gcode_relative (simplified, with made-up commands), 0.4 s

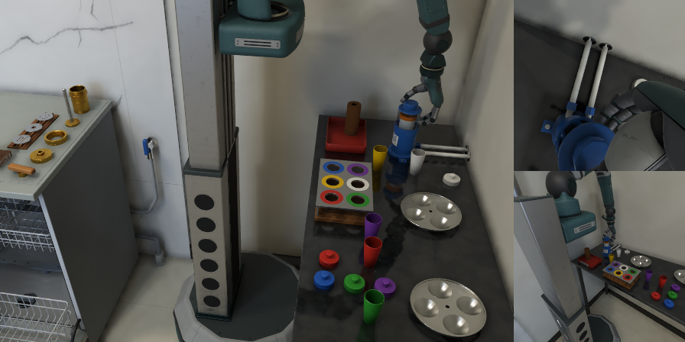R 502 145 1019, -52 28 -81, 72 -36 -59, 66, tips 16 6 125, 22 86 126, 4 88 125. Camera 243 -1271 1766, -13 80 -58, 99 16 0

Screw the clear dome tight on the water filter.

G91 G1 X-3.6 Y-5.4 Z-0.2 A0.1 B-0.1 C-45.0 S50.7
